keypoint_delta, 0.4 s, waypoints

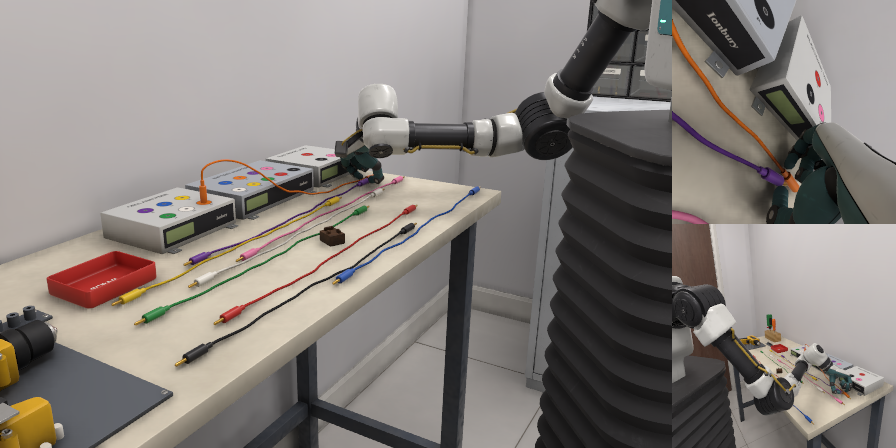R 66 387 1377, 35 88 31, -67 0 75, 11, tips 17 29 107, 17 66 108, 7 44 74, -10 41 66, -21 39 60. Base. Camera 390, 0 33 94, 100 1 0

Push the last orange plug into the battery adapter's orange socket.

R499501501496499505502499498t500501500i500500500m500500499r500500500l501500499 B500500500
